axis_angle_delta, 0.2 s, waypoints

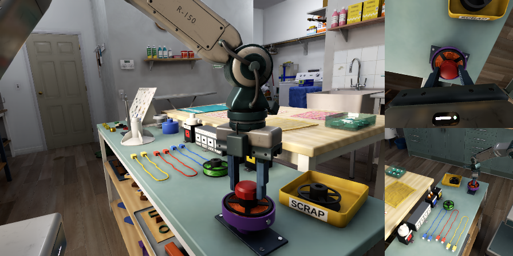R 523 38 92, 0 0 -100, 44 -90 0, 46. Base. Camera 291 -290 300, 35 91 -21, 93 -37 -6

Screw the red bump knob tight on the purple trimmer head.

position: 0.1 0.0 0.0; rotation: 0.01 0.01 -1.00 36.2; gripper: 3.6
base: 0.0 0.0 0.0
